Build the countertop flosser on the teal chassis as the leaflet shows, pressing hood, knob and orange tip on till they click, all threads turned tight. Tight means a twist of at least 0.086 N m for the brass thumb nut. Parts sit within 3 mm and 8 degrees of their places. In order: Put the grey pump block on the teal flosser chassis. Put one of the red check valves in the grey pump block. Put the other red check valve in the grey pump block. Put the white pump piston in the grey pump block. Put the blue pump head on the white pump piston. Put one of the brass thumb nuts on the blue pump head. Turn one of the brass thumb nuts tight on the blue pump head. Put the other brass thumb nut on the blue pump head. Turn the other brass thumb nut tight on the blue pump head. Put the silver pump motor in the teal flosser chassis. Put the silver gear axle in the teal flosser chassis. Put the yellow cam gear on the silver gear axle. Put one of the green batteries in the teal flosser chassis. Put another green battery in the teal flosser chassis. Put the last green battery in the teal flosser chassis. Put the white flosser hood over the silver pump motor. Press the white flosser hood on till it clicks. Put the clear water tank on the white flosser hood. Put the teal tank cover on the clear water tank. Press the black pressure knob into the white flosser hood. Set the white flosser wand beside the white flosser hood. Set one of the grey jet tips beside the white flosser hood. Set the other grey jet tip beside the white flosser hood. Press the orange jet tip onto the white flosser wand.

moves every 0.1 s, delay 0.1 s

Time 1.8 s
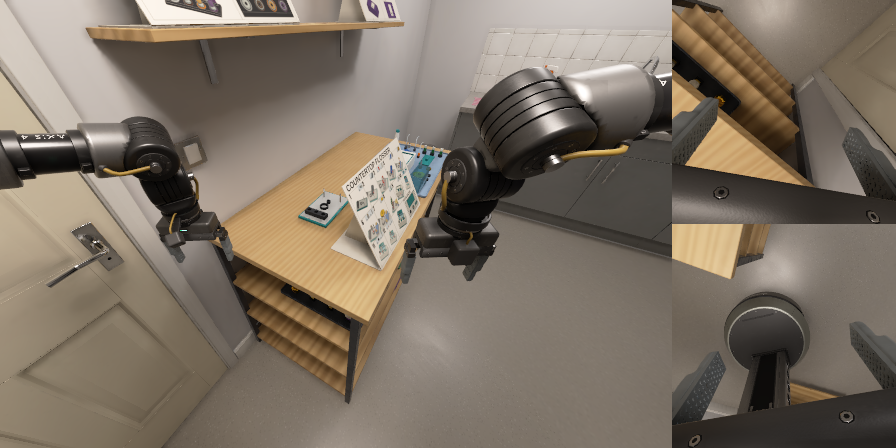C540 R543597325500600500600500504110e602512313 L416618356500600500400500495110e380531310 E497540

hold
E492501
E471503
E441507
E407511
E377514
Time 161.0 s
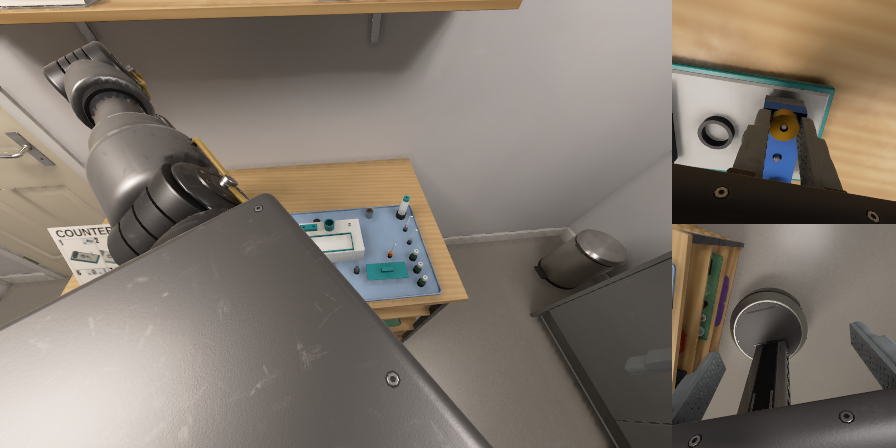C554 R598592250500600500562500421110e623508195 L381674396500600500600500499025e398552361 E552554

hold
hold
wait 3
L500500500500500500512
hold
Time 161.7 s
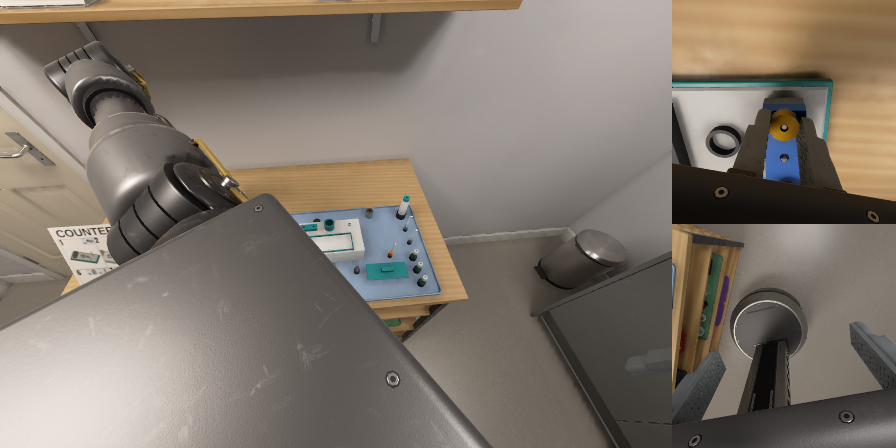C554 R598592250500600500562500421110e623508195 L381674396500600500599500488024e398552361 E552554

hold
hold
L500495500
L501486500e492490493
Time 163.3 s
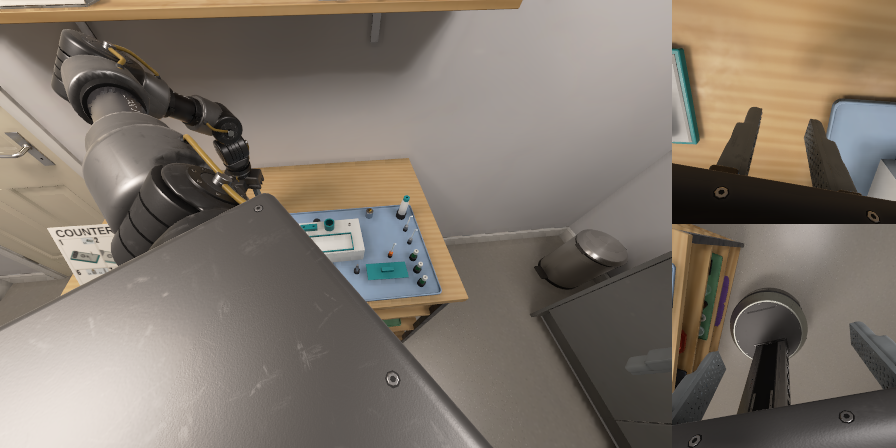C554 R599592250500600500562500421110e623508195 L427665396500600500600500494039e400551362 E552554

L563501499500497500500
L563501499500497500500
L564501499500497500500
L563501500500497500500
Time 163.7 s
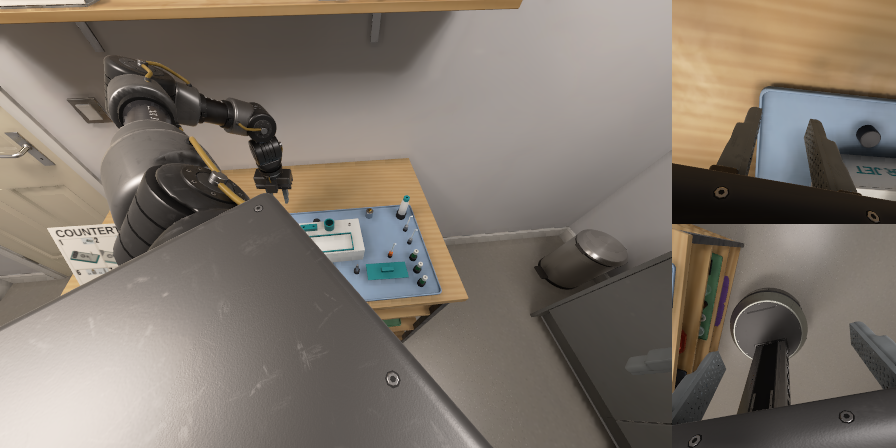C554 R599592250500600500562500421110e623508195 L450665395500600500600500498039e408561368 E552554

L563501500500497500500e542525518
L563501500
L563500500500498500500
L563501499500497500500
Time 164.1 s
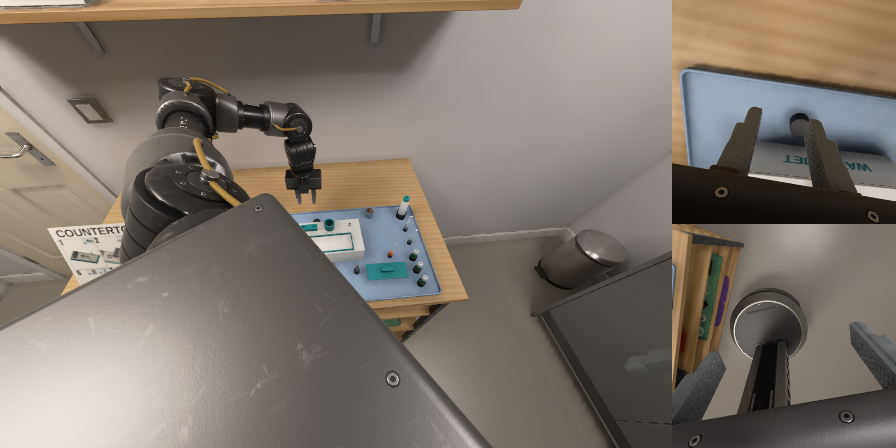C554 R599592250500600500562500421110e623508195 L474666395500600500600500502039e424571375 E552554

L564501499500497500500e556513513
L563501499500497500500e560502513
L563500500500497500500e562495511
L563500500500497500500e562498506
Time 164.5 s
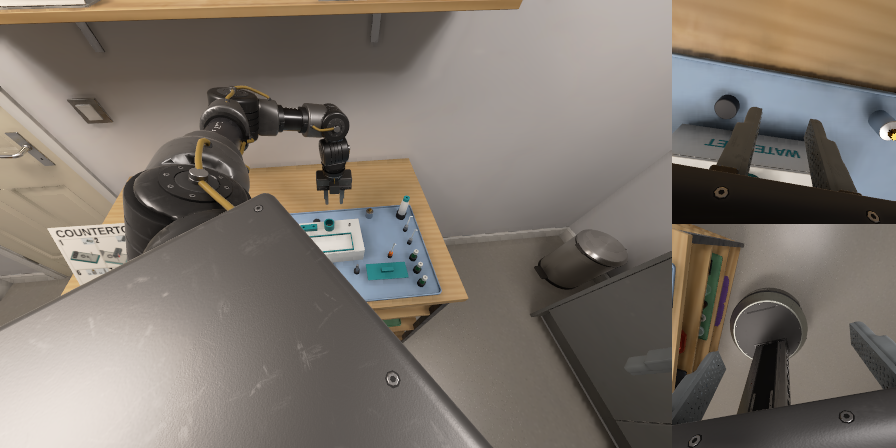C554 R598592250500600500562500421110e623508195 L498666395500600500600500505039e444576380 E552554

L561503499500497500500
L556506499
L542510499
L525512500
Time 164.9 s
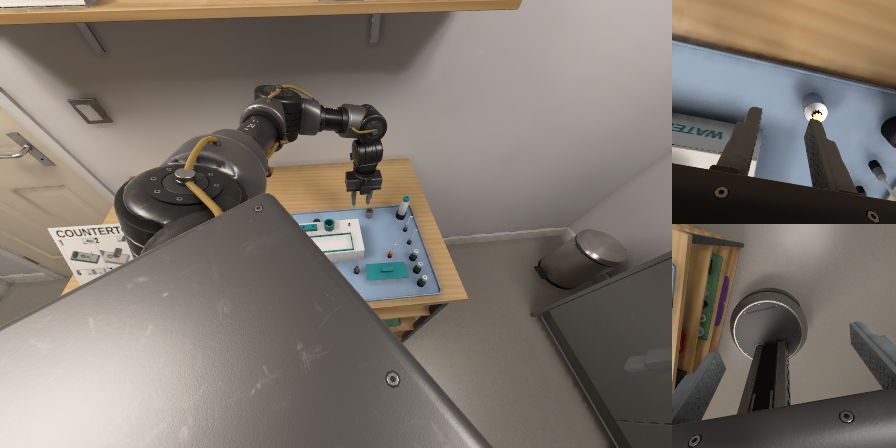C554 R598592250500600500562500421110e623508195 L521668395500600499600500509039e467577381 E552554

L510512500
L502507500
hold
hold
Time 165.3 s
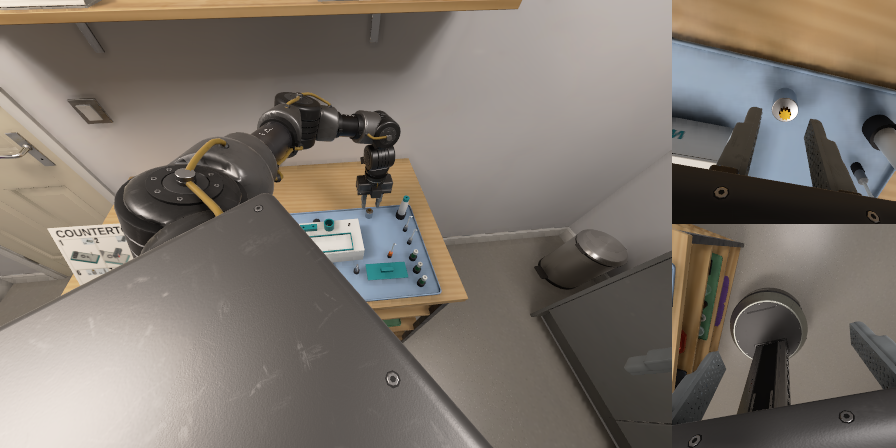C554 R598592250500600500562500421110e623508195 L528671395500600500600500509039e474580379 E552554

hold
L501506500
L501513500
L500522500
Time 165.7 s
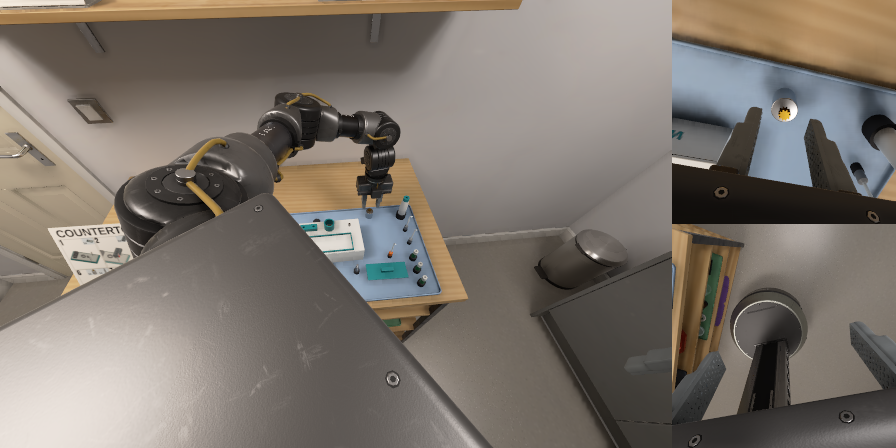C554 R598592250500600500562500421110e623508195 L528672395500600500600500509039e474580379 E552554

L500525500
L500522500
L500515500
L500507500
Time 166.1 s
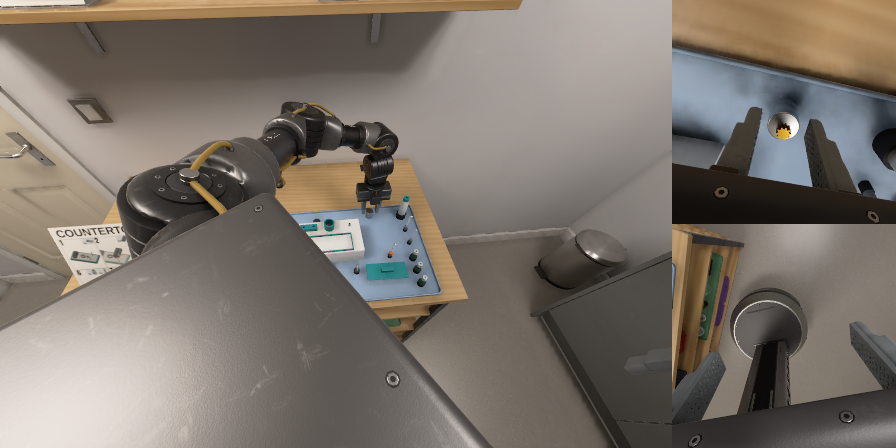C554 R598592250500600500562500421110e623508195 L528680395500600500600500509039e477584377 E552554

hold
hold
L499500500500500500482
hold
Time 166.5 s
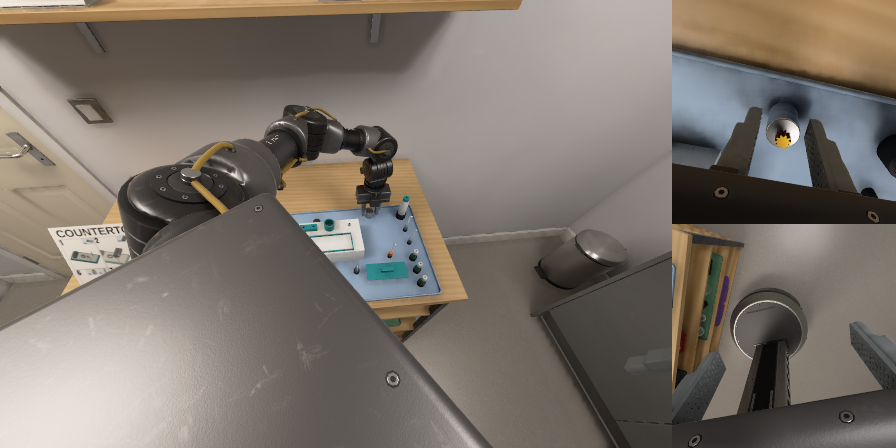C554 R598592250500600500562500421110e623508195 L528682395500600500600500509039e477586377 E552554

L500501500
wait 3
L500500500500500500490
hold
hold
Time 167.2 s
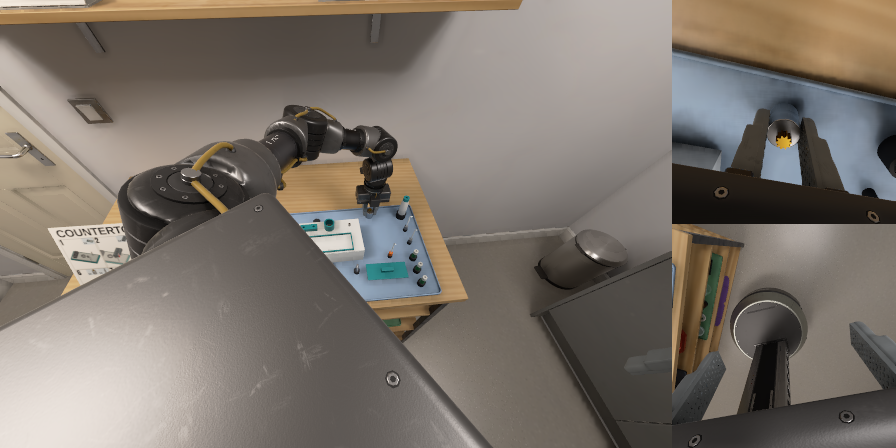C554 R598592250500600500562500421110e623508195 L528682395500600500600500509026e477586377 E552554

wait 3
L498493500
L493485500500499500500
L480480501500496500500
L465481500500493500500
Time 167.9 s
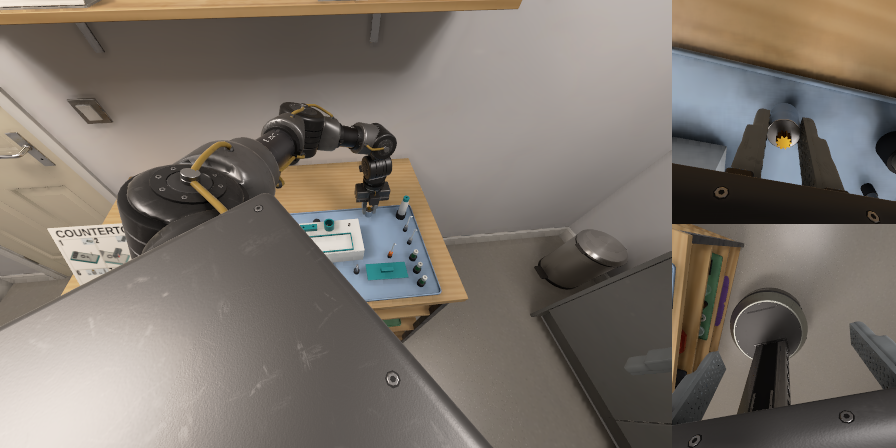C554 R598592250500600500562500421110e623508195 L526679395500600500599500510026e475584377 E552554

L451486501500490500500
L442491501500488500500
L437495502500486500500
L436497502500485500500
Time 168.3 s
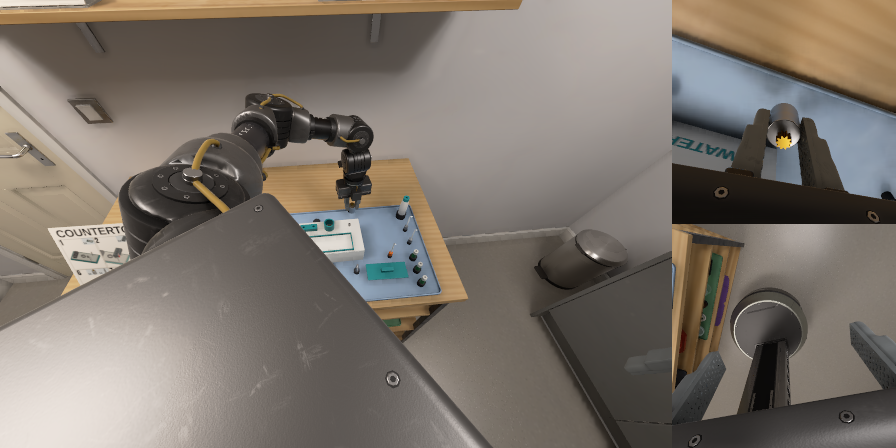C554 R599592250500600500562500421110e623508195 L508674396500600501597500523026e458580380 E552554

L436498502499485500500
L438497501499485500500
L437497501500486500500
L438497501500486500500
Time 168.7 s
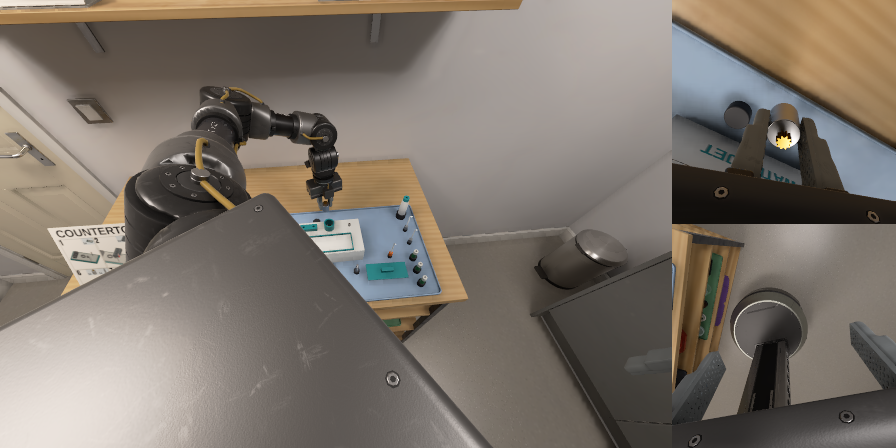C554 R598592250500600500562500421110e623508195 L484673396500600500591500542026e437576378 E552554

L439498502500486500500
L444498502500487500500
L457498501500491500500
L471498501
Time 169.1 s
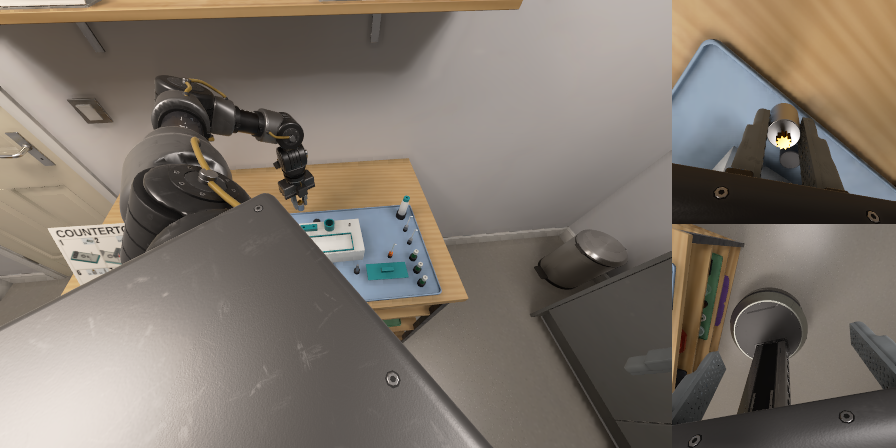C554 R599592250500600500562500421110e623508195 L462673397500600500582500557026e420569374 E552554

L486499500
hold
hold
hold
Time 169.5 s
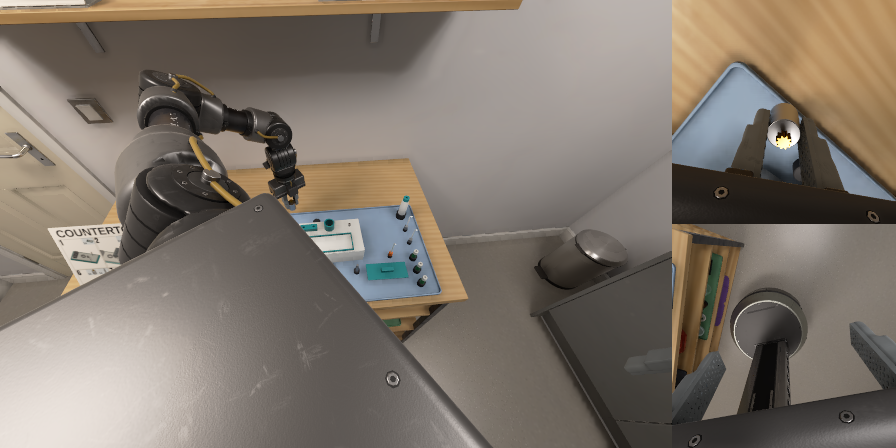C554 R598592250500600500562500421110e623508195 L456672397500600500581500559026e415566371 E552554

hold
B496500500
B483500500
B467500500
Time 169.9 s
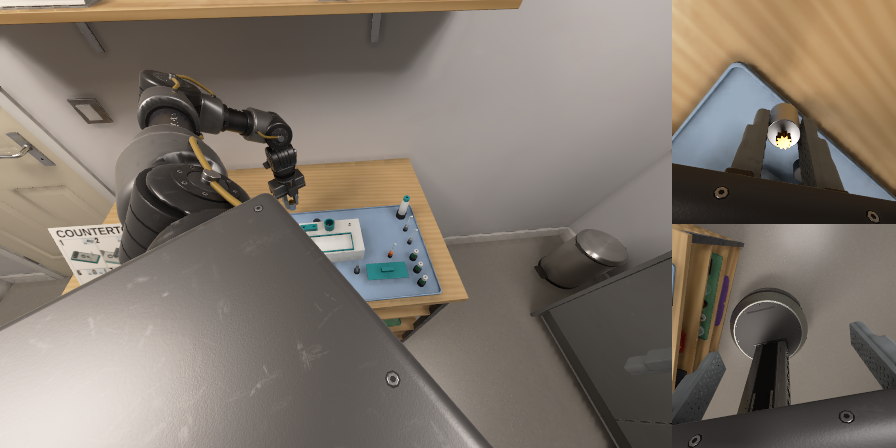C554 R598592250500600500562500421110e623508195 L456673397500600500581500559026e415566371 E552554

B455500501
B450500502
B454500501
B467500501
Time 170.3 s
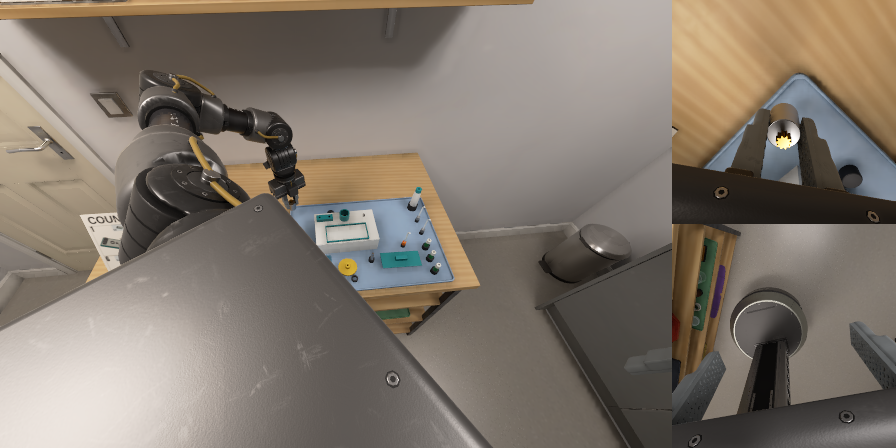C554 R599592250500600500562500421110e626508197 L457672398500600500581500559026e418567374 E552554

B484500500
hold
hold
hold
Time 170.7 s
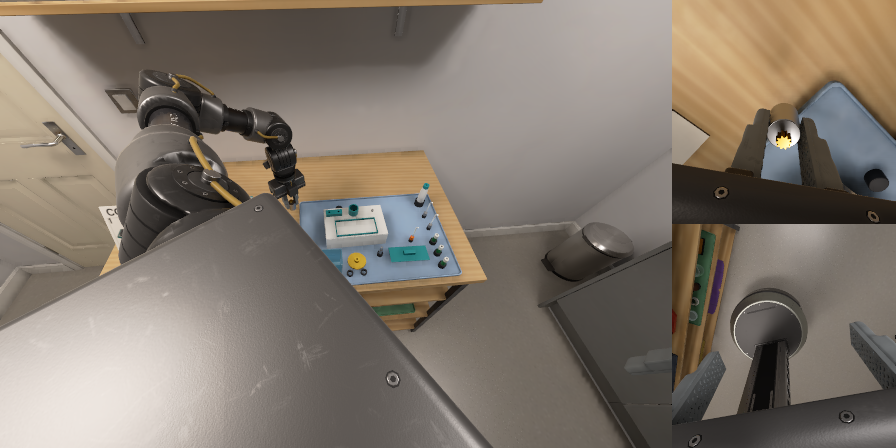C554 R598592250500600500562500421110e623508195 L457673397500600500581500559026e414566371 E552554

hold
hold
hold
hold
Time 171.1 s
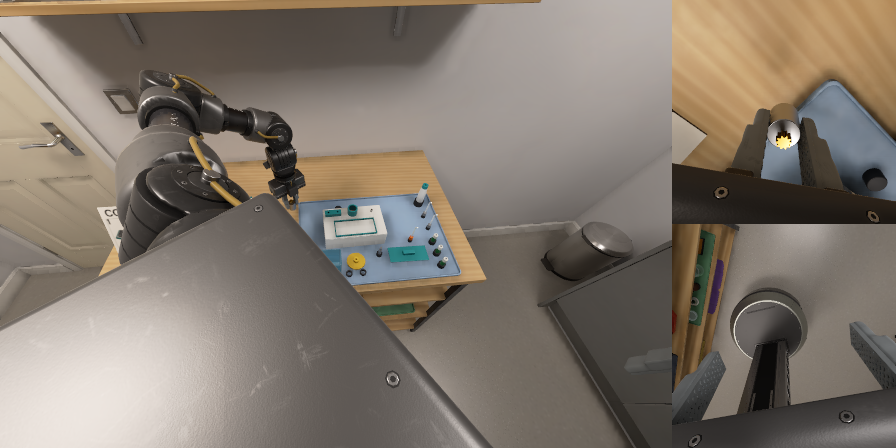C554 R599592250500600500562500421110e624508196 L457672398500600500581500559026e416567372 E552554

hold
hold
hold
hold
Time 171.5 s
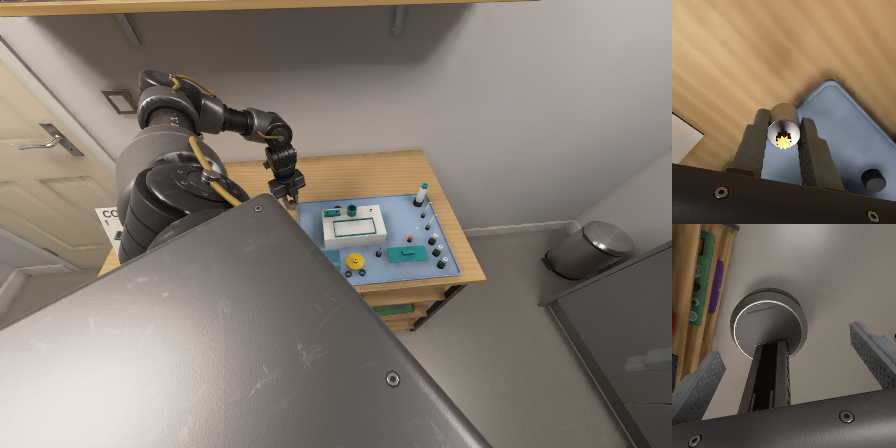C554 R598592250500600500562500421110e622508195 L456673397500600500581500559026e414566371 E552554

L490497499500499500500
L480496501500497500500
L464494502500494500500
L452492502500490500500
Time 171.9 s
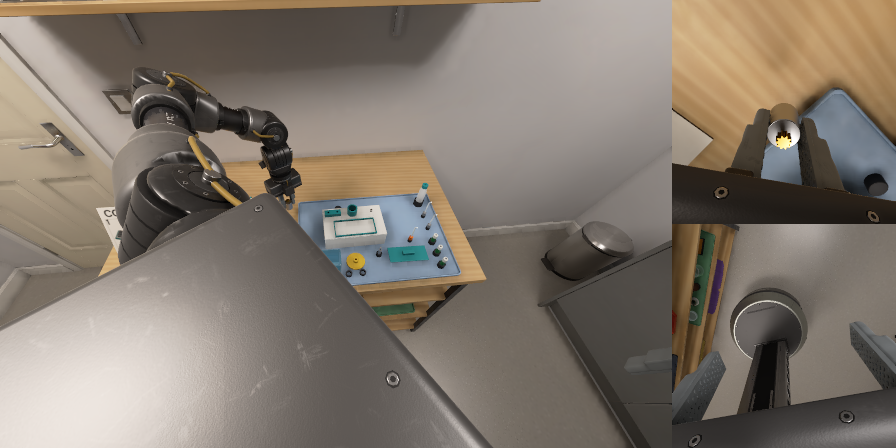C554 R598592250500600500562500421110e623508195 L452672397500600500580500561026e413565371 E552554

L444489501500488500500
L442488501500487500500
L443489502500488500500
L443490502500488500500
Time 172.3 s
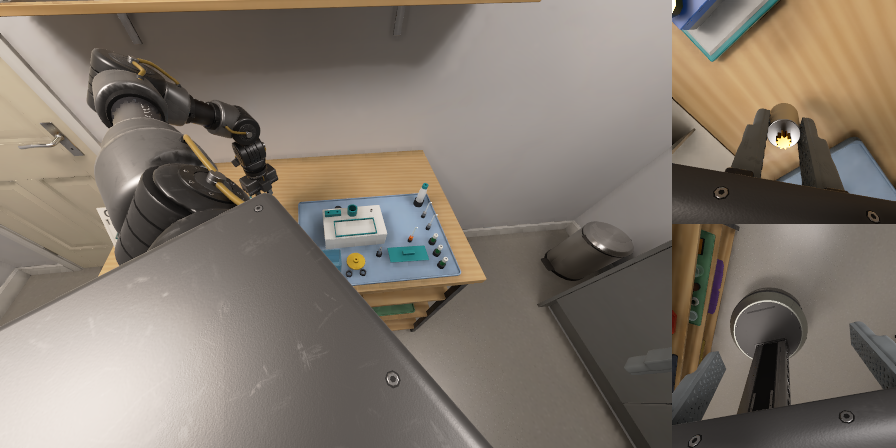C554 R599592250500600500562500421110e623508195 L432668398500600500569500572026e404557365 E552554

L444490502500488500500
L443489502500487500500
L442489502500487500500
L443490502501487500500
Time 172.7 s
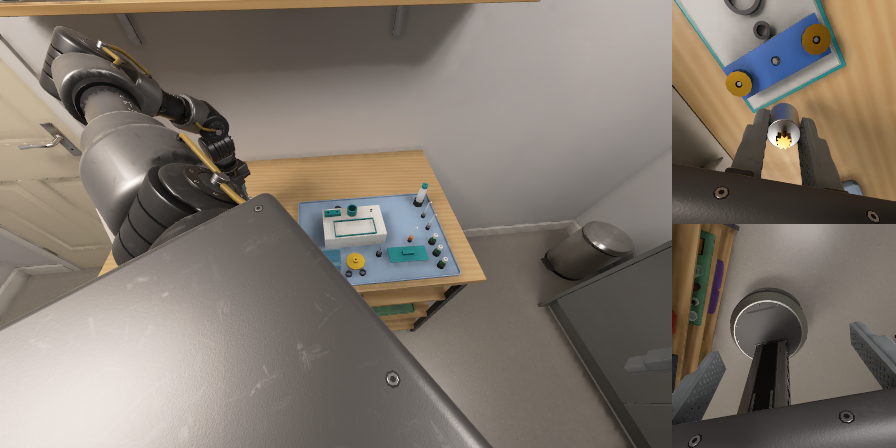C554 R598592250500600500562500421110e623508195 L410664399500600500557500582026e397549360 E552554

L446495502501488500500
L453500502500490500500
L462507502500492501500
L473513501500495501500
